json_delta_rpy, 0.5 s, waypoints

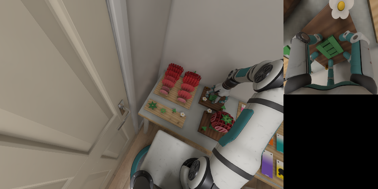R 651 -55 31, 0 0 -100, 100 -1 0, 82, tips 0 -49 147, 46 -15 147, 29 39 147, -28 39 147, -46 -15 147. Base. Camera 2 219 831, 44 24 -87, 48 -88 0

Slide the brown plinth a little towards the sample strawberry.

{"arm": {"position": {"x": 0.4, "y": 0.1, "z": -2.0}, "rotation": {"roll": 0.0, "pitch": -0.1, "yaw": 0.0}, "grip": 0.45, "thumb": {"thumb_x": 0.0, "thumb_y": 6.0, "thumb_z": 0.0}, "index": {"index_x": -5.0, "index_y": 2.0, "index_z": 0.0}, "middle": {"middle_x": -3.5, "middle_y": -3.5, "middle_z": 0.0}, "ring": {"ring_x": 2.5, "ring_y": -3.5, "ring_z": 0.0}, "little": {"little_x": 5.0, "little_y": 1.0, "little_z": 0.0}}}
